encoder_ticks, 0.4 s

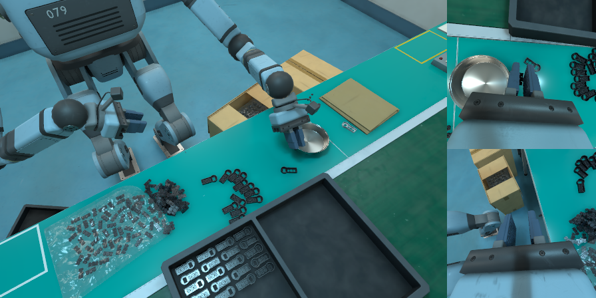R joints 34 24 -43 117 -112 70 -23, 486 -8 882, 8 81 -59, 99 -10 0, 26. L joints 33 29 -21 90 -152 65 13, 755 355 824, 73 -9 -68, -12 -99 1, 11. Torso joints 196. Camera 1045 -44 1452, -50 27 -82, 52 85 -3
2432,2323,1554,3382,773,2844,1789,26,2426,2381,1809,3068,323,2787,2198,11,196

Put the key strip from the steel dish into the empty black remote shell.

2432,2323,1554,3382,773,2843,1789,26,2550,2441,1548,3063,178,2873,2654,10,196
